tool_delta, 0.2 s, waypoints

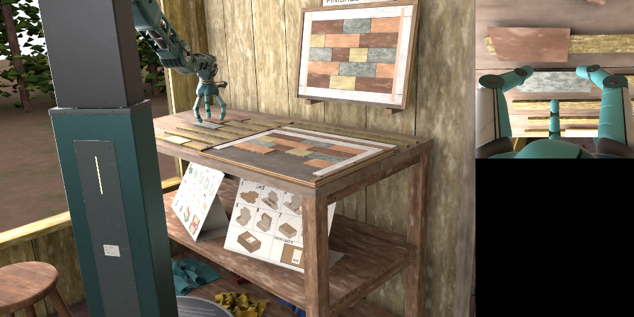R -146 409 1950, 0 100 0, 17 0 -99, 80, tips 0 -49 152, 42 24 152, -42 24 152. Base. Camera 452, -2 29 96, 100 8 0

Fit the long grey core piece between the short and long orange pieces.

R500500500500500500501t500500500i500500500m500500500 B500500500
